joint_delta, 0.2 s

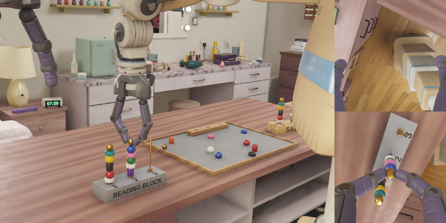R joints 94 -6 -114 51 -73 18 -21, 467 -93 124, 0 0 -100, -98 17 0, 10, tips 0 -14 146, 0 13 146. L joints 125 23 -122 78 -80 34 -132, 454 282 307, 0 0 -100, 0 -100 0, 126, tips 0 75 146, 0 -74 147. Torso joints 625. Base. Camera 95 687 410, 34 -91 -25, -93 -36 4

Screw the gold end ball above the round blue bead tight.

R498499501498499499753490t500505498i500493498 L499500500501501499501500
